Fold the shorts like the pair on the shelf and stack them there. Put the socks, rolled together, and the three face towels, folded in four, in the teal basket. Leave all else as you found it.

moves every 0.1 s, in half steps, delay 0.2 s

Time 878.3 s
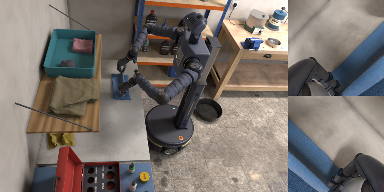C548 R495841624506600502404506471000t515538626i522553627m503553627r487547622l472549609e542779706 L502841561506600500600494495000t513463625i519448626m504448625r487453622l472451609e564770492

R513510502501500496500 L514508501499500494500
R504504501
hold
L500500500
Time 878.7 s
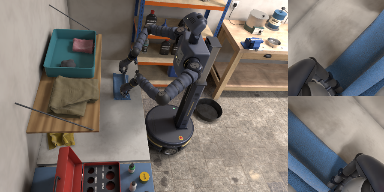C548 R498843625510600503405510472000t515538626i522553627m503553627r487547622l472549609e542780707 L505843561511599499599489495000t513463625i519448626m504448625r487453622l472451609e564771492

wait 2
R500502500 L500502498
R502504500 L502504498500500502500
R502508498500500502500 L501510496501500506500
R504512497499500506500 L503514495501502506500
R504516497499500506500 L503516495499502506500
R502516500499500506500 L502516498499500508500
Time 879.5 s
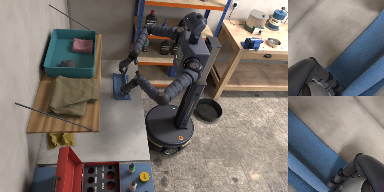C548 R498844624508600503405509472000t515538626i522553627m503553627r487547622l472549609e543781706 L505845561508600500600492495000t513463625i519448626m504448625r487453622l472451609e565773491

R500516500497500507500 L502516500501500508500
R502516502497500509500 L502514500501500508500e506506497
R502512502 L502512500501500506500
R500508502499500504500 L500510500501500504500
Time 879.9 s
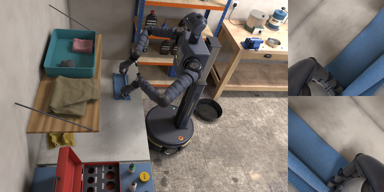C548 R498848624503600501404503471000t515539626i523553627m503553627r487547622l472549609e544783707 L506848560502600500600498494000t513463624i519448626m504448625r487453622l472451609e566775491

R498506500 L500506498
hold
hold
hold
